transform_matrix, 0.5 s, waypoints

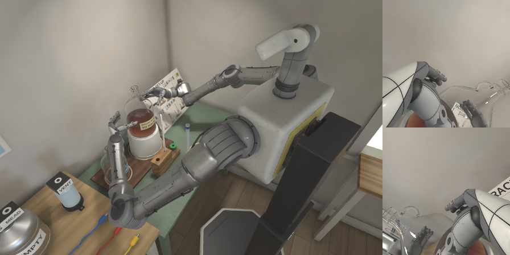R 765 67 330, -29 96 1, 96 29 0, 104, tips 9 -10 133, 24 107 136, 7 113 135, -12 113 131. L 708 248 329, 32 -95 0, -95 -32 0, 104, tips 9 10 133, 25 -112 135, 6 -112 136, -11 -113 132. Base. Camera -186 598 1107, 54 -49 -69, -67 -74 0
right matrix: 0.001 0.957 -0.289 0.765 -0.005 0.289 0.957 0.067 1.000 0.001 0.005 0.330; gripper: 0.104; thumb: 0.009 -0.010 0.133; index: 0.024 0.107 0.136; middle: 0.007 0.113 0.135; ring: -0.012 0.113 0.131
left matrix: -0.001 -0.947 0.321 0.708 0.000 -0.321 -0.947 0.248 1.000 -0.001 0.001 0.329; gripper: 0.104; thumb: 0.009 0.010 0.133; index: 0.025 -0.112 0.135; middle: 0.006 -0.112 0.136; ring: -0.011 -0.113 0.132
base: 0.000 0.000 0.000

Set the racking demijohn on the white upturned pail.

right matrix: -0.005 0.960 -0.281 0.755 0.001 0.281 0.960 0.100 1.000 0.004 -0.003 0.323; thumb: 0.009 -0.009 0.133; index: 0.025 0.113 0.134; ring: -0.012 0.112 0.132
left matrix: -0.001 -0.947 0.320 0.718 0.003 -0.320 -0.947 0.213 1.000 0.000 0.003 0.322; gripper: 0.103; index: 0.024 -0.112 0.136
